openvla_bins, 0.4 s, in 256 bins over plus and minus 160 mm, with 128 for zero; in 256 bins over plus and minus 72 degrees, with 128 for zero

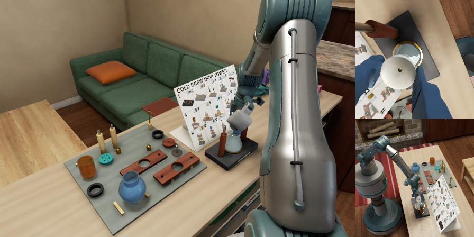R 242 49 946, -2 81 58, -6 58 -81, 54. Base. Camera 713, 0 -83 -56

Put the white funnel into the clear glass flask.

128 132 130 128 128 128 143 128 128 128
